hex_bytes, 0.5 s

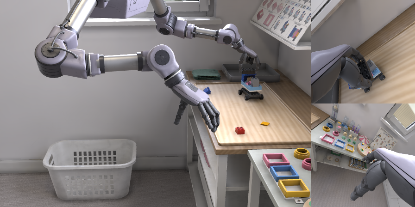R 115 477 1154, 0 100 0, 95 0 -31, 96, tips 15 -12 123, 26 105 124, 5 106 125, -16 106 122, -40 102 103. L 472 569 2073, 0 100 -1, -100 0 -2, 57, tips 14 -9 125, 24 -81 125, 5 -81 125, -12 -42 56, -28 -39 51. Base. Camera 732, 0 34 94, 100 1 0

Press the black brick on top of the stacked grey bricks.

8008008008008008000008008008008008008008008008008008008008008008008906768B58007F46948F7800800800800800800800800800800800800800800800800800800
